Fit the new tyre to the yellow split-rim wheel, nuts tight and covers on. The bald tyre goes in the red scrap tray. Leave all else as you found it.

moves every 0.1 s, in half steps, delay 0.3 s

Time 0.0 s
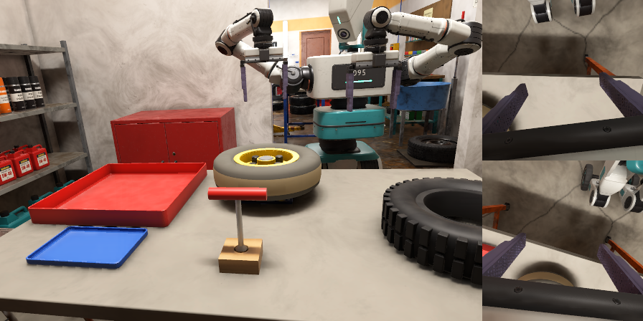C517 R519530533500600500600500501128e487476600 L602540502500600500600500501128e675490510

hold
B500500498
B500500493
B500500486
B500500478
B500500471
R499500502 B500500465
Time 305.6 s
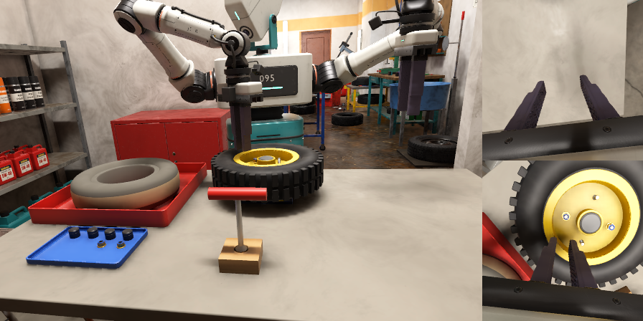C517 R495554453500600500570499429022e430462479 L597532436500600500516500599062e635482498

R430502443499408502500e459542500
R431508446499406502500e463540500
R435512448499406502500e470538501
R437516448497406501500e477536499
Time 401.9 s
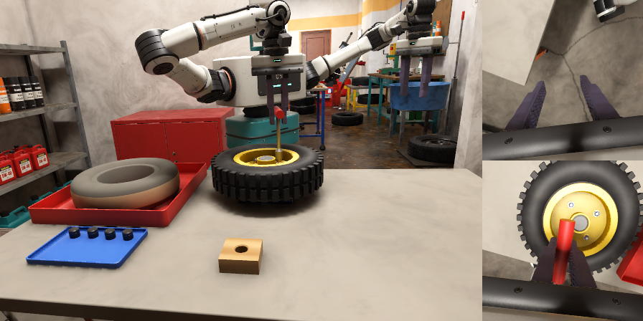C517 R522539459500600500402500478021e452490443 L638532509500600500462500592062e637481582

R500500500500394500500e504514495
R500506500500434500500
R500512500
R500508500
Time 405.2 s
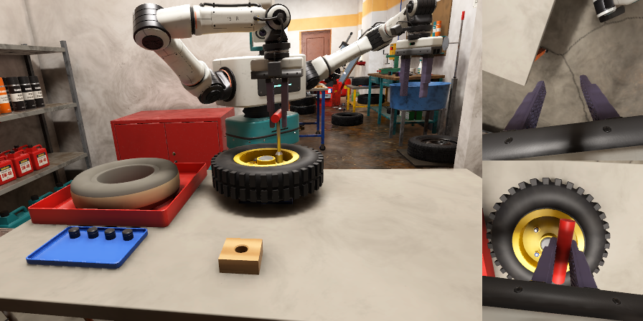C517 R522541459500600500588500452021e448473452 L638532509500600500462500592062e637481582

R499486502500504500500
R499488502500446500500
R500496500500404500500
R500500500500390500500e502522486
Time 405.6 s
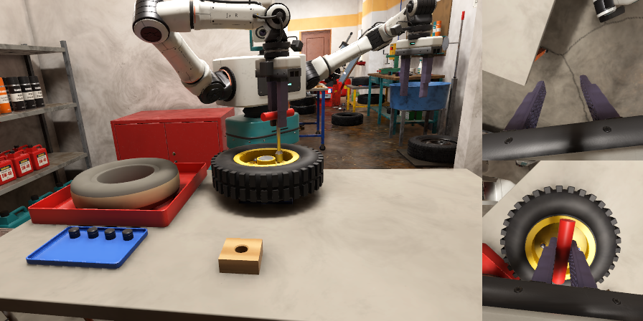C517 R522540459500600500558500419021e447470455 L638532509500600500462500592062e637481582

R500500500500388500500
R500498500500386500500
R500498500500386500500e503518488
R498500499500386500500
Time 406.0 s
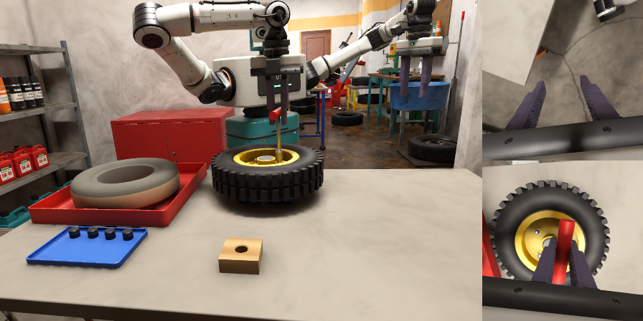C517 R522539459500600500597500474021e448474452 L638532509500600500462500592062e637481582

R500500500499386502500
R500500500499386502500e505514489
R500498500500386500500
R500498500500386500500
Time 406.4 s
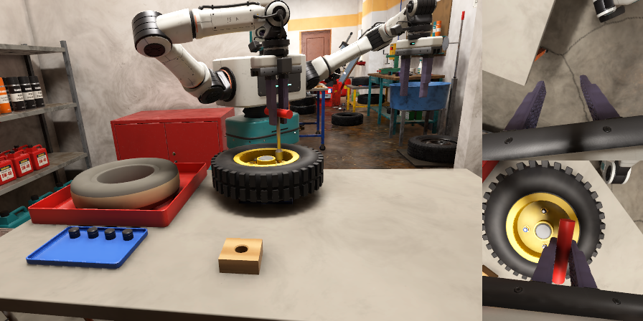C517 R522539459500600500581500558021e448479449 L638532509500600500462500592062e637481582

R500500500500386500500e503516493
R501500498500386500500
R501498498500386500500
R500498500500386500500e503514493
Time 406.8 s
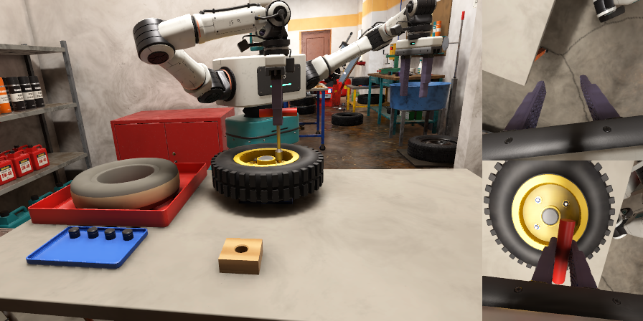C517 R522539459500600500496500600021e449484446 L638532509500600500462500592062e637481582

R500500500500386500500
R500500500500386500500e503514493
R500500500500386500500
R502498501498386499500
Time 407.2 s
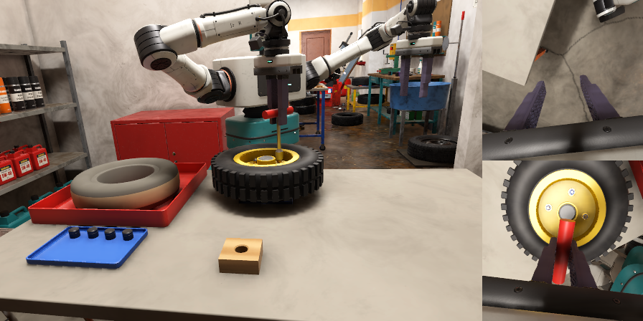C517 R522539459500600500420500560021e451487444 L638532509500600500462500592062e637481582

R502500501500386500500e502512494
R500500500500386500500
R500498500500386500500
R499498502500386500500e507516494
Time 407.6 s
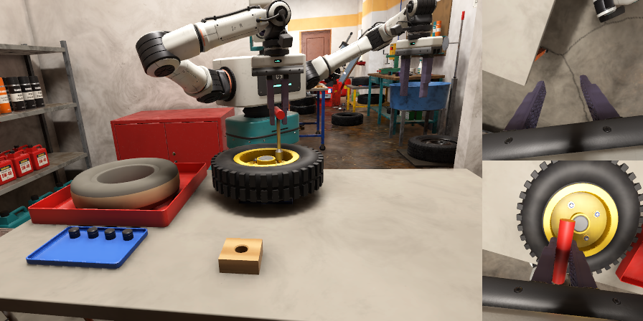C517 R522539459500600500401500488021e452490443 L638532509500600500462500592062e637481582

R501500503500394500500
R500506500500436500500
R500512500500478500500
R500508500
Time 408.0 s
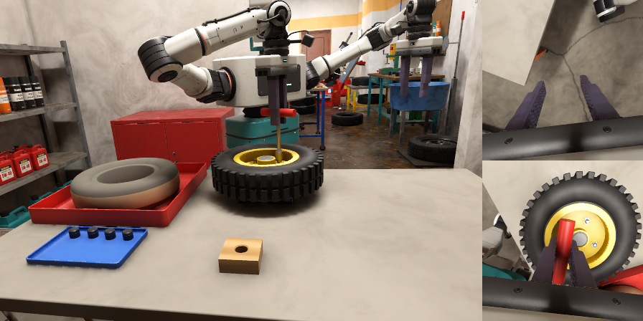C517 R523539459500600500446500416021e453494441 L638532509500600500462500592062e637481582

hold
R500500500
hold
R500500500500508500500
